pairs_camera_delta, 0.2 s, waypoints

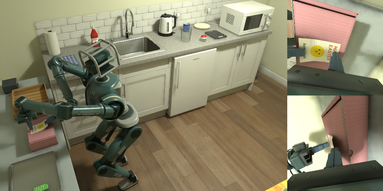R -640 178 1596, -79 61 -6, 41 60 69, 0. L -726 208 1558, 0 80 60, -90 27 -36, 0. Base. Camera 2000, 0 -81 -59

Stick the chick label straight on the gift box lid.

R: position x=+0 y=+0 z=-1 rotation rx=+0.3 ry=+0.2 rz=-0.2 grip=+12 | L: position x=+0 y=+11 z=+8 rotation rx=+0.0 ry=-0.2 rz=+0.2 | base forward=+1 left=+0 turn_left=+0.0
